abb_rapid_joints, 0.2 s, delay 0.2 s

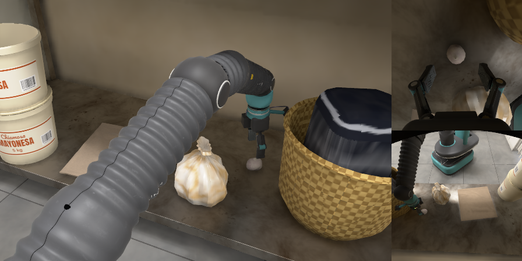R joints -36 66 50 -5 60 54, 701 435 244, 10 -3 -99, -28 -96 0, 82. Torso joints 20. Camera 156 -227 870, 36 74 -57, 91 -41 5
MoveAbsJ [-35.6,66.3,50.2,-5.5,59.8,54.4], vmax, fine, tool0;
g_MoveTo 82.0;
Set_torso [20.0];

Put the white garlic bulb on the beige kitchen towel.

MoveAbsJ [-35.4,67.9,49.4,-5.5,58.9,54.4], vmax, fine, tool0;
g_MoveTo 79.0;
